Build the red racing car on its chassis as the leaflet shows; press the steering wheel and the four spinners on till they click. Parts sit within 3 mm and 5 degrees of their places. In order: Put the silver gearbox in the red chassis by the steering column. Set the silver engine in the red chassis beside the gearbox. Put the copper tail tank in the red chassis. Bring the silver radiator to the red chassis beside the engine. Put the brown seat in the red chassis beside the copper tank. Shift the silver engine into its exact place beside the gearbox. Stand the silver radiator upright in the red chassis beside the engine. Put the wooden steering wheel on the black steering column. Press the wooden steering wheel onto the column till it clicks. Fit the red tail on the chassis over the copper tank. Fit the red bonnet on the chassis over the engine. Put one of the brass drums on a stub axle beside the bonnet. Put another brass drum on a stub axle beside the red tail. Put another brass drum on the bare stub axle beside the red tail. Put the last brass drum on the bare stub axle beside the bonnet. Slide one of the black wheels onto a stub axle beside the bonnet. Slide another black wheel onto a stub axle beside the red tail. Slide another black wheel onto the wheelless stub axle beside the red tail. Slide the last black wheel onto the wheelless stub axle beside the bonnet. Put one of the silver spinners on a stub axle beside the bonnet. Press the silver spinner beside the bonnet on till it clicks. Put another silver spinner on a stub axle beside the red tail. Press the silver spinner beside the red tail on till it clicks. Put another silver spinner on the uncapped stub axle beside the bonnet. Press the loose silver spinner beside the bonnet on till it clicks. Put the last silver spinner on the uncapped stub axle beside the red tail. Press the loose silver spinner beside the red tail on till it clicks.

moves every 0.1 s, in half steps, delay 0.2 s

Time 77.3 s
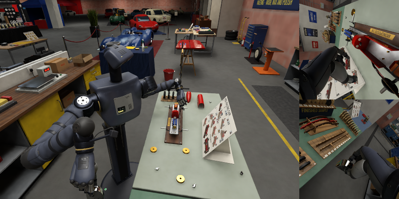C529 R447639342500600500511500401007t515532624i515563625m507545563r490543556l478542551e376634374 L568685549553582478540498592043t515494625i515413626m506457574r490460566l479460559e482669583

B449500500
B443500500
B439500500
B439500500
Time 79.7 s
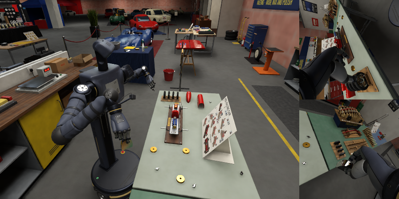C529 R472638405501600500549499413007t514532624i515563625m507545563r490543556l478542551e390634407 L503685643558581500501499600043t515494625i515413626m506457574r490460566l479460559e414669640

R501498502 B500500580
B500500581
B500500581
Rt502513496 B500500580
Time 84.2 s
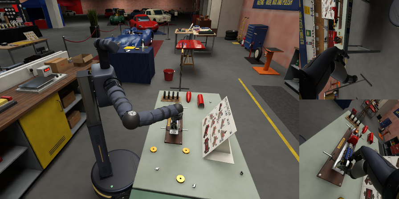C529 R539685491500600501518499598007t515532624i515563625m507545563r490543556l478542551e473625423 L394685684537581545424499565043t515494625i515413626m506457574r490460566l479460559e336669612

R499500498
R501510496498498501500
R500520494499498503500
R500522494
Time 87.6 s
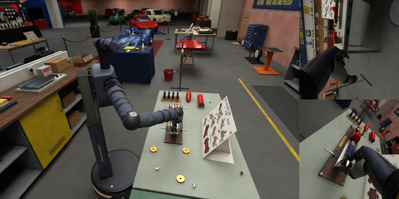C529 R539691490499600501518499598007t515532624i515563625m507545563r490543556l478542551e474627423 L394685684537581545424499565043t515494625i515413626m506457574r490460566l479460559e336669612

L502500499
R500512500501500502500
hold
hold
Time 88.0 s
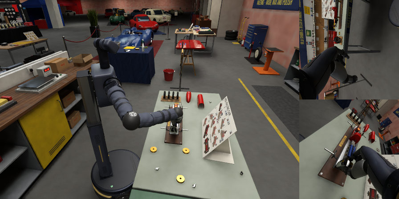C529 R539692490500600501518499598007t515532624i515563625m507545563r490543556l478542551e474627423 L393685684537581545424499565043t515494625i515413626m506457574r490460566l479460559e336669612

R500502500
R500492500
R501482502
R503476501
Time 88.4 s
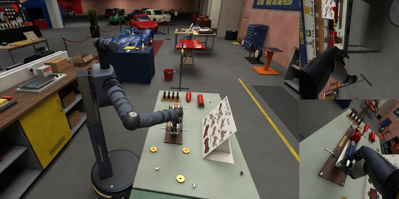C529 R539692490499600502518499598007t515532624i515563625m507545563r490543556l478542551e474627424 L393685684537581545424499565043t515494625i515413626m506457574r490460566l479460559e336669612

R500482500
L500500500
hold
hold
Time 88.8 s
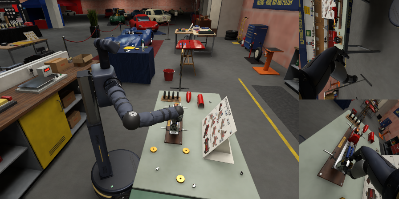C529 R539688490499600502518499598007t515532624i515563625m507545563r490543556l478542551e474626423 L393685684537581545424499565043t515494625i515413626m506457574r490460566l479460559e336669612

R499508496500502500500
R498514494
R499514496
R500512500
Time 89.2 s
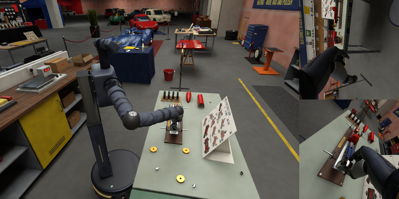C529 R539689490499600502519499598007t515532624i515563625m507545563r490543556l478542551e473626423 L394685683537581545424499565043t515494625i515413626m506457574r490460566l479460559e336669612

R500510500
R500508500
R500508500
R500510500 L498500501
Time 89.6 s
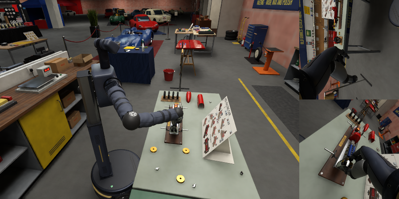C529 R539691490499600502519499598007t515532624i515563625m507545563r490543556l478542551e474626423 L394685683537581545424499565043t515494625i515413626m506457574r490460566l479460559e336669612

hold
R500510500501500502500
hold
L502500499
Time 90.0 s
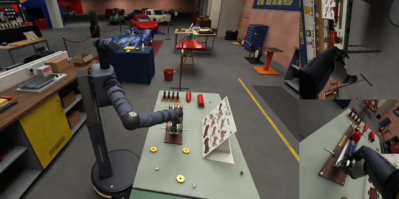C529 R539692490499600502519498598007t515532624i515563625m507545563r490543556l478542551e474627423 L393685684537581545424499565043t515494625i515413626m506457574r490460566l479460559e336669612

R500508500
R500500500
R500492500500500500500
R501482502
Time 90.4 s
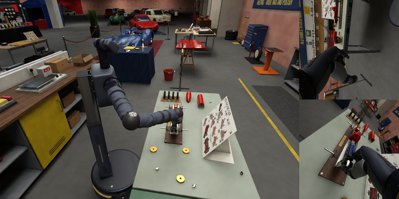C529 R539692490499600502519498598007t515532624i515563625m507545563r490543556l478542551e474627423 L393685684537581545424499565043t515494625i515413626m506457574r490460566l479460559e336669612

R500474500
R500482500
R500492500 L500500500
hold
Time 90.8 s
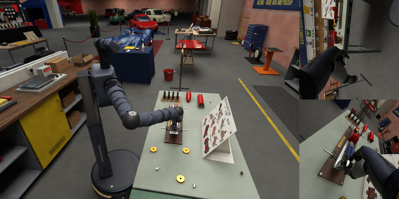C529 R539688490499600502519498598007t515532624i515563625m507545563r490543556l478542551e473625423 L393685684537581545424499565043t515494625i515413626m506457574r490460566l479460559e336669612

hold
R496508501500502500500
R491516505499502498500
R493516505
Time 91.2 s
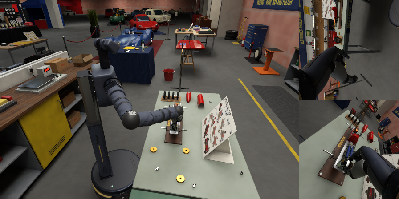C529 R539688490499600502519498598007t515532624i515563625m507545563r490543556l478542551e473625423 L394685683537581545424499565043t515494625i515413626m506457574r490460566l479460559e336669612

R498512501
R502510499
R502510499
R500510500
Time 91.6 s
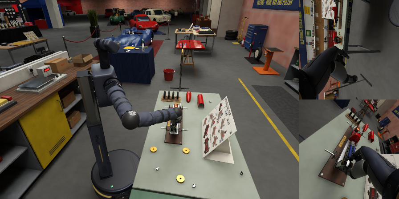C529 R538691490500600502520498598007t515532624i515563625m507545563r490543556l478542551e473625423 L394685683537581545424499565043t515494625i515413626m506457574r490460566l479460559e336669612

R498510501
hold
R500510500
hold
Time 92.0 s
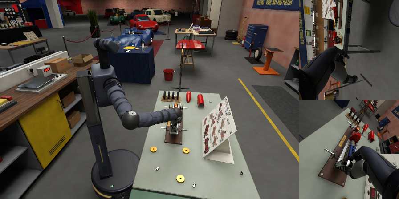C529 R539692490501600502520498598007t514532624i515563625m507545563r490543556l478542551e473626423 L393685684537581545424499565043t515494625i515413626m506457574r490460566l479460559e336669612

hold
R500502500
R500494500
R500482500500500500500t503514496i502489497
R500474500
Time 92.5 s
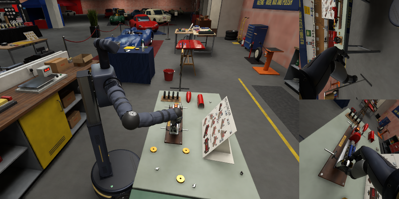C529 R539692490500600502520498598007t514532624i515563625m507545563r490543556l478542551e473626423 L393685683537581545424499565043t515494625i515413626m506457574r490460566l479460559e336669612

R498482501
R498492501
hold
hold
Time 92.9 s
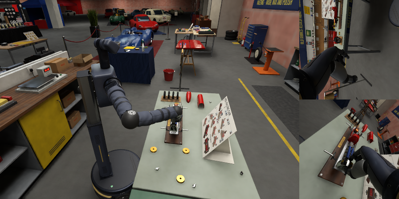C529 R538688491500600502520498598007t516532624i516564625m507545563r490543556l478542551e473624423 L393685683537581545424499565043t515494625i515413626m506457574r490460566l479460559e336669612

R502506495502500499500
R501510491504498499500
R500512494
R499512498
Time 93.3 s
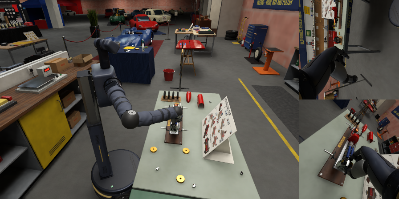C529 R539689490501600503520497598007t516532624i516564625m507545563r490543556l478542551e472624423 L394685683537581545424499565043t515494625i515413626m506457574r490460566l479460559e336669612

R498512501
R500510500
R500508500t501513496i502487496
R500508500
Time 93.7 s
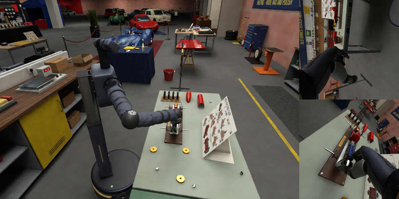C529 R539692489501600504519496598007t516532624i516564625m507545563r490543556l478542551e472624423 L394685683537581545424499565043t515494625i515413626m506457574r490460566l479460559e336669612

hold
hold
Rt500510497i501491497
Rt500503499i500497499
Rt500499500i500501500
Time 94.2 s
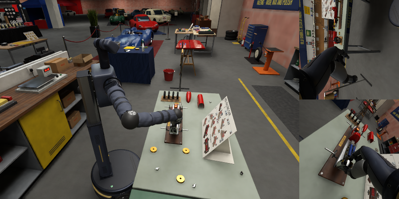C529 R539692489501600504519496598007t516532624i516563625m507545563r490543556l478542551e473625423 L393685684537581545424499565043t515494625i515413626m506457574r490460566l479460559e336669612

Rt500498500i500502500
R501504502t500497500i500503500
Rt500497500i500503500
hold
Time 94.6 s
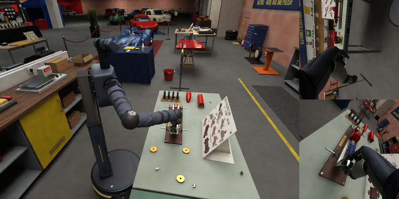C529 R539693489501600504519496598010t516530624i516565625m507545563r490543556l478542551e473625423 L394685683537581545424499565043t515494625i515413626m506457574r490460566l479460559e336669612

Ri500501500
R499498498
R499490498i500499500
R500480500
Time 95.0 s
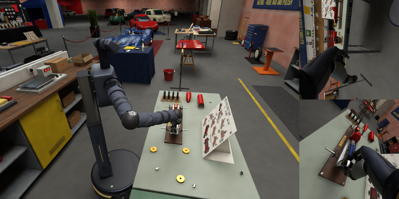C529 R539693490501600504519496598014t515527624i516568625m507545563r490543556l478542551e473625423 L393685683537581545424499565043t515494625i515413626m506457574r490460566l479460559e336669612

R500470500
R500462500
R500446500t500499500
R500438500t500498500i500501500m500499504r500499502l500499501
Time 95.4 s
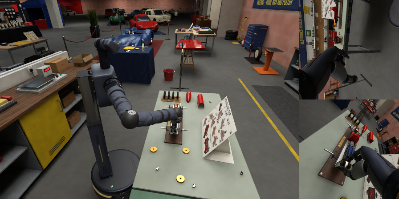C529 R539689489501600504519496598014t515527624i516567625m507545563r490543556l478542551e472623422 L394685683537581545424499565043t515494625i515413626m506457574r490460566l479460559e336669612

R500460500i500502500m500499506r500498506l501498505
R498488501m500500506r500499504l500499504
Rm500500506r500497505l500499503
Rm500500505r500498504l500500502
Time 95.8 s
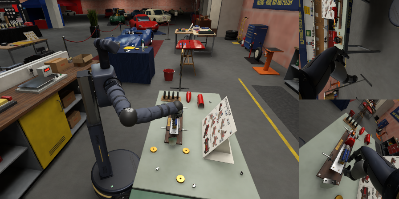C529 R539678489501600503519496598015t515525624i516567625m507544566r490542558l478541553e471620422 L393685684537581545424499565043t515494625i515413626m506457574r490460566l479460559e336669612

Rm500499504
Rt500499500m500500502l501500502
R501500502m500500502r500500502
Rr500501502l500500502
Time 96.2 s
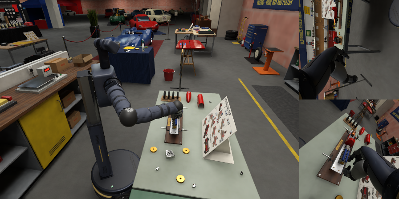C529 R539678489501600504519496598016t515525624i516569625m507544573r490539564l478540556e471619422 L394685683537581545424499565043t515494625i515413626m506457574r490460566l479460559e336669612

Rl500500502
R499498498 B500500506
B500500521
R501500502l501499501 B500500539
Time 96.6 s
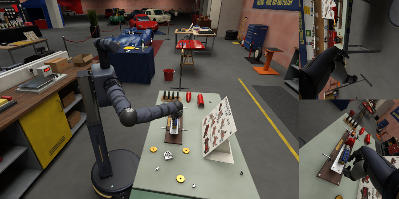C529 R539678489501600504519496598017t515524624i516569625m507543574r490540566l478540559e471620422 L394685683537581545424499565043t515494625i515413626m506457574r490460566l479460559e336669612

B500500552
R501500504 L499502503 B500500557
L498500501 B500500553
B500500541
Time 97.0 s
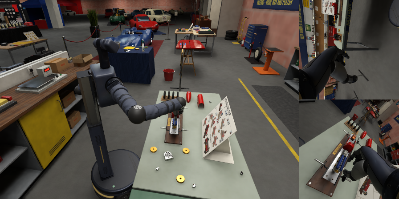C529 R544678504500600504509496600017t515524624i516569625m507543574r490540566l479539560e483620429 L379685682532581548418499557043t515494625i515413626m506457574r490460566l479460559e329669604

B500500523
R499500496 L502500499 B503500506
B512500499
B525500498
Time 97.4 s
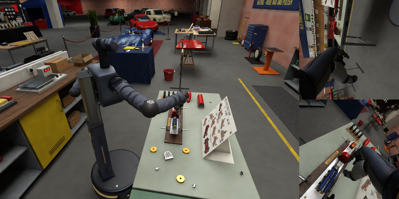C529 R548678522500600503496497600017t515524624i516569625m507543574r490540566l479539560e498620441 L362685678526581552411499546043t515494625i515413626m506457574r490460566l479460559e323669594

B538500500
B548500500
B556500500
L503500501 B560500500
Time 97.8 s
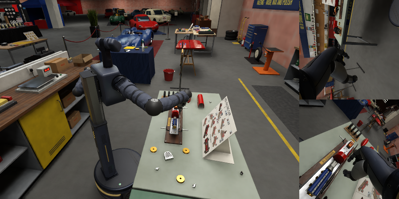C529 R555677526500600504496496600017t515524624i516569625m507543574r490540566l479539560e506619446 L370685683526581552411499546043t515494625i515413626m506457574r490460566l479460559e331669600

B561500500
B558500500
B553500501
B546500501
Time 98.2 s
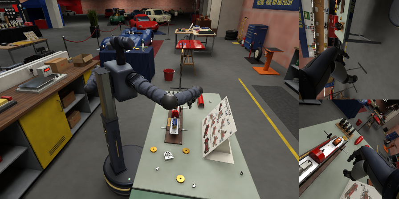C529 R578678541500600504496496600017t515524624i516569625m507543574r490540566l479539560e528620460 L393685697526581552411499546043t515494625i515413626m506457574r490460566l479460559e353669614

B536500500
B523500500
B510500499
B502500490
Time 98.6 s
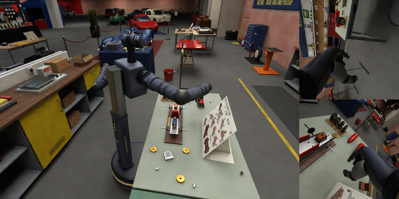C529 R596678553500600503496497600017t515524624i516569625m507543574r490540566l479539560e545620471 L411685708526582552411498546043t515494625i515413626m506457574r490460566l479460559e370669625

R494496496 B499500474
R499498496 L500500500 B499500456
B500500446
B500500445
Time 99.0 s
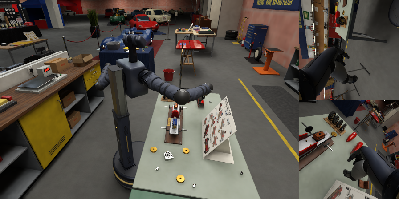C529 R596678548500600504500496600017t515524624i516569625m507543574r490540566l479539560e543620469 L416685711528581551413499549043t515494625i515413626m506457574r490460566l479460559e374669629

R499502498 L502498499 B500500453
B500500467
R498498501 B500500486
R502498506 L496502501
